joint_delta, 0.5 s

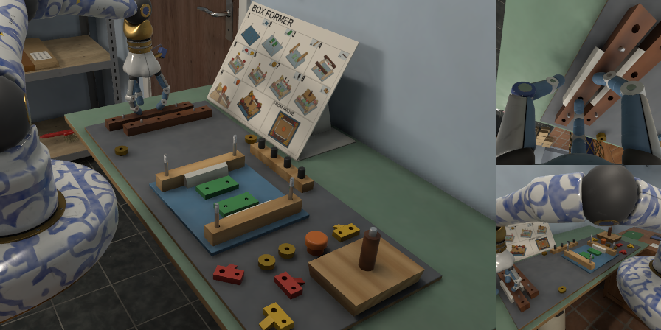R joints -77 74 -65 67 64 73 107, 463 436 45, 2 0 -100, 1 -100 0, 49, tips 0 -32 147, 31 16 147, -25 16 146. Torso joints 580. Base. Camera 1 -744 609, 48 71 -51, 84 -54 3

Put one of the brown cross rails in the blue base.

R439477506576498477498503t500500500i496502501m490499503 B500500500
